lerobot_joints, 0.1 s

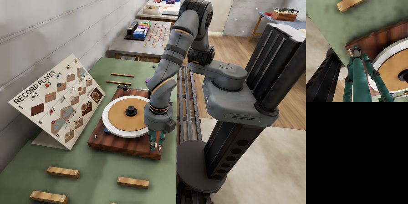R joints 19 -84 40 99 -12 47 -57, 377 303 90, 1 1 -100, 94 33 1, 36. Torso joints 743. Base. Camera 369 689 651, 5 -75 -66, -99 -12 6
{"j1.pos": 19.1, "j2.pos": -83.8, "j3.pos": 39.8, "j4.pos": 99.5, "j5.pos": -12.4, "j6.pos": 46.8, "j7.pos": -56.8, "grip.pos": 28, "t1.pos": 743.5, "forward.pos": 0.0, "left.pos": 0.0, "turn_left.pos": 0.0}

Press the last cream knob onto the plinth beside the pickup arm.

{"j1.pos": 18.8, "j2.pos": -82.5, "j3.pos": 32.9, "j4.pos": 100.7, "j5.pos": -14.6, "j6.pos": 54.0, "j7.pos": -57.9, "grip.pos": 28, "t1.pos": 743.5, "forward.pos": 0.0, "left.pos": -0.2, "turn_left.pos": 0.0}
